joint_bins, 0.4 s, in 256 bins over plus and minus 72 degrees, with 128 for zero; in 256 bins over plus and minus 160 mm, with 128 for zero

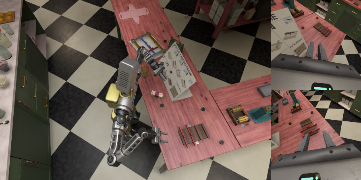R joints 65 84 -38 138 -111 67 45, 434 -266 1216, 83 17 -53, 21 -98 0, 46. L joints -27 89 77 143 -77 69 33, 335 220 1272, 74 -41 -54, -48 -88 0, 15. Torso joints 473. Base. Camera 333 -632 2547, -15 47 -87, 97 25 -3

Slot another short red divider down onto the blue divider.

128 128 128 128 128 128 128 107 121 148 133 125 127 116 138 36 128 128 128 128
